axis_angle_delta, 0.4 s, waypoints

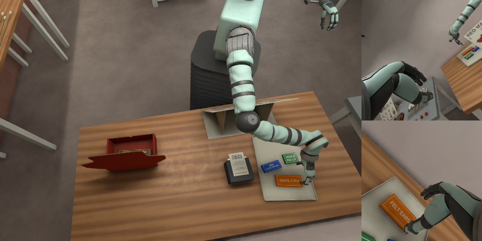R 462 -569 133, -1 1 -100, 35 -94 -1, 71, tips 13 -3 104, 18 81 105, 3 82 106. L 440 165 340, 25 -43 -87, -49 72 -49, 26, tips 13 -20 105, 18 -59 105, 3 -59 106. Base. Camera 17 -884 1053, -17 40 -90, 95 31 -4

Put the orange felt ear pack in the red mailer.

right position: 0.3 -1.7 -8.4; rotation: -0.12 -0.12 -0.98 3.6; gripper: 7.1; thumb: 0.0 0.1 0.0; index: 0.0 0.0 0.0; middle: 0.0 0.0 0.0
left position: 0.0 0.0 0.0; gripper: 2.6; thumb: 0.0 0.0 0.0; index: 0.0 0.1 0.0; middle: 0.0 0.0 0.0
base: 0.0 0.0 0.0
